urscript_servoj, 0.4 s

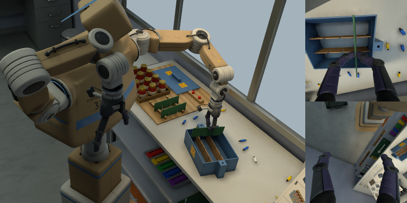R joints 153 31 -104 118 -84 56 83, 266 -222 510, 0 0 -100, 0 100 0, 126, tips 0 -74 146, 0 74 147. L joints 86 56 -109 89 -67 0 79, 370 423 135, -2 -3 -100, -73 68 -1, 0, tips 0 6 146, 0 -8 146. Torso joints 648. Base. Camera 741 -852 1222, -39 71 -59, 85 53 7
servoj([2.6741, 0.5413, -1.8186, 2.0554, -1.4610, 0.9825, 1.4490]) # right
rq_move(0) # right
set_thumb([0.000, -0.074, 0.146]) # right
set_index([0.000, 0.074, 0.147]) # right
servoj([1.4954, 0.9830, -1.8947, 1.5489, -1.1771, -0.0044, 1.3830]) # left
rq_move(255) # left
set_thumb([0.000, 0.006, 0.146]) # left
set_index([0.000, -0.008, 0.146]) # left
set_torso([0.648])
set_base([0.000, 0.000, 0.0000])

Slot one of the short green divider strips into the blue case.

servoj([2.6732, 0.5400, -1.8200, 2.0531, -1.4614, 0.9817, 1.4469]) # right
servoj([1.4162, 0.9609, -1.9039, 1.5397, -1.0962, -0.0776, 1.3940]) # left
set_thumb([0.000, -0.004, 0.141]) # left
set_index([0.000, 0.008, 0.138]) # left
set_base([0.000, 0.000, -0.0002])
